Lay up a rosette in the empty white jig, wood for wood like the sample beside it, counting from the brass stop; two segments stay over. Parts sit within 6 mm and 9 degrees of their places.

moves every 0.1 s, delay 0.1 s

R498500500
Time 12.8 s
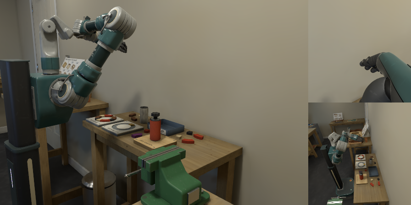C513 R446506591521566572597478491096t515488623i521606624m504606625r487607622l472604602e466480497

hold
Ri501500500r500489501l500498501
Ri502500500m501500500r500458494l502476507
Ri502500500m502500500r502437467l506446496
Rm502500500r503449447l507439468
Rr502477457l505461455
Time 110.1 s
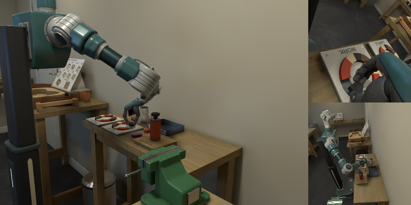C513 R471599563497600503403496524018t515529624i523561625m507562626r490543556l478542551e489533481

hold
hold
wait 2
R498501500
hold
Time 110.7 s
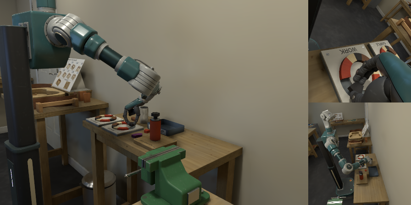C513 R471599563497600503403496524018t515529624i523561625m507562626r490543556l478542551e489533482

hold
hold
R499500501498498501500
R500500501495495503500
R500500502494494504500i500499500m499491496
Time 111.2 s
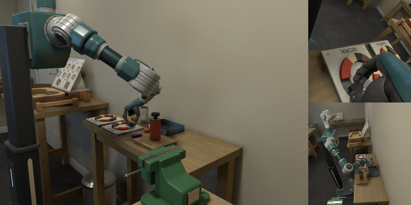C513 R471600563496600502403496523018t515529624i523561625m507562626r490543556l478542551e489533482

R500500503494494503500
R499503502
R498508500498499501500
R498509499
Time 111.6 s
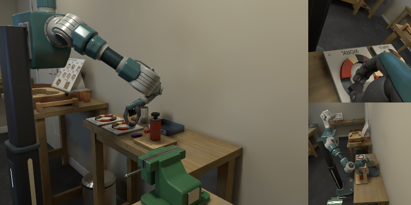C513 R472600564492600494402493516017t515529624i523561625m506562626r490543556l478542551e489534489

R498508500500500500500
R499505500
hold
hold
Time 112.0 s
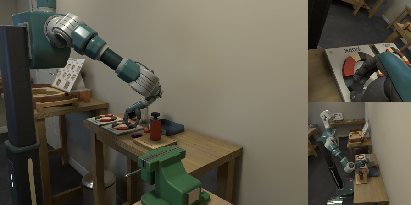C513 R472604564492599494402493516018t515529624i523562625m506562626r490543556l478542551e488536490

Rt499507498m500493497
Rt500502499i500499500m500498499
Rt500499500i500501500m500501500
Rt500499500i500502500m500501500
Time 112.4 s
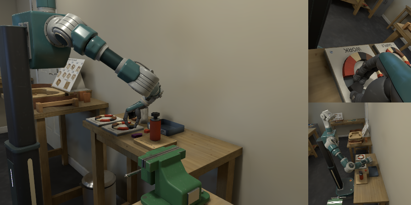C513 R471604564492599494402493516018t515529624i523562625m507563626r490543556l478542551e488536490

Rt500498500i500502500m500502500
R499500500t500497500i500503500m500502500
Rt500493500i500506500m500507499r500499501l500499501
Rt500491501i500507500r500499502
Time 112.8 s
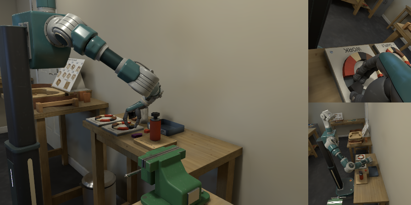C513 R472604564492599494402493516022t515528624i523564625m507565626r490543556l478542551e488536490

Rt500491501r500498506l500499504
Rt500492501r500499504l501499504
R499500500500501500500l501499506
R499500500501505499500r500498503e502496493
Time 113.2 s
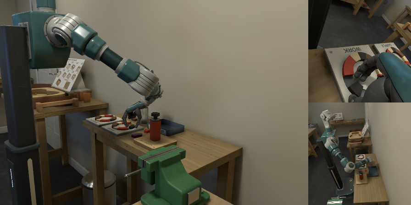C513 R471603564492599494402493516035t515522624i523571625m507571625r490541561l478540554e488535490

R499500500502510498500t499496500r500498503l500499504
R499499500503513498500r500499503l500500502
R499499500503514498500t499498500
R499500501503514497500t500501500r500501501
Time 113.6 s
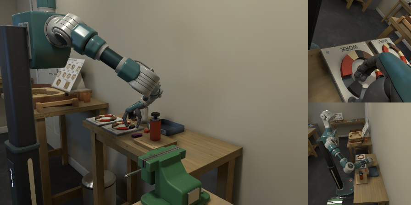C513 R472603564493600497404494527039t515517624i523571625m507571625r490539564l478539559e489534485

R498501501503513497500t500505500r500501501
R498500501502508498500t500506500r500501501
Rr500500501
Rt501504500r500500501
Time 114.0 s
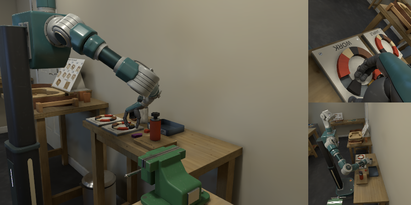C513 R472603564496600501410496543036t515520624i523571625m507571625r490540565l478539559e488534479

Rt500503500i500498500m500498500
R499500500t500505500i500495500m500495500
Rt500505500
Rt500505500i500495500m500495500
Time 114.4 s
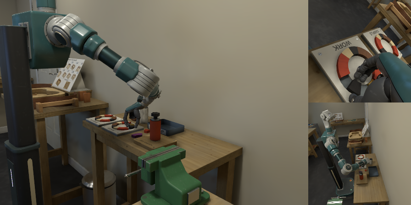C513 R472603564496600501410496543028t515525624i523568625m507568625r490540566l478539559e488534479

Rt500505500i500495500m500495500
Rt500505500i500495500m500495500
Rt500502500i500499500m499500500
Rt500506498i500498499m500499499r500500499
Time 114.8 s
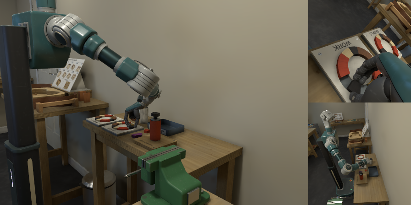C513 R472603564496600501410496543022t515527625i524564626m507564626r490540566l478539559e488534479

Rt501511497i499496498m500497498r500500497l501500497
Rt501512496i499495498m500495498
R498500500501501500500t501511497r500500497
R497500499501504500500i499494498m499494498r500500497l501500498
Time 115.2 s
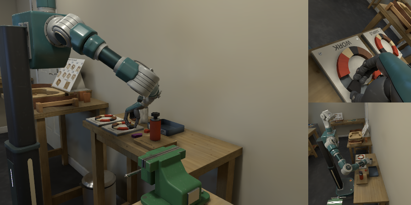C513 R472603564496600501410496543020t515529624i523564625m507565625r490540563l479540557e488534479

R497500496500508500500l501500498
R496500494499512500500i500494499r500500497l500500498
R495500494500515500500r500500497l500500498
R494500494500516499500
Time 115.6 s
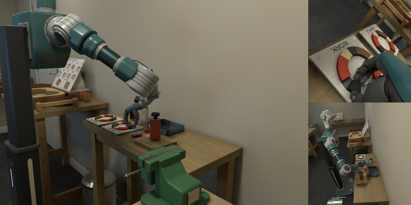C513 R471603563496600502416496554020t515529624i524564625m506565625r490540560l479540554e488533475

R494500494500515499500m500494498r500501498l500501498
R495500495500512500500
R496500497500510500500
R496500498500507500500r500501499l500501499
